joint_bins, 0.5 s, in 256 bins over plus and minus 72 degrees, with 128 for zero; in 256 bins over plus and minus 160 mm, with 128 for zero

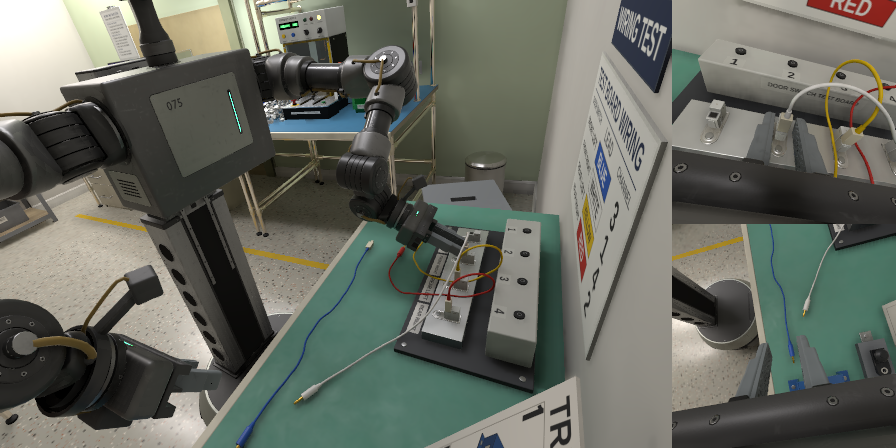R joints 109 65 -112 98 -66 38 -147, 479 -377 973, -5 57 -82, 100 10 0, 30. L joints 91 3 -126 97 -72 -67 20, 647 112 866, 90 9 -43, 9 -100 0, 22. Torso joints 698. Base. Camera 799 -474 1309, -53 67 -52, 83 53 -15

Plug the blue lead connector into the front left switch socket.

128 128 128 128 128 128 129 69 148 138 133 156 135 157 118 50 128 128 128 128
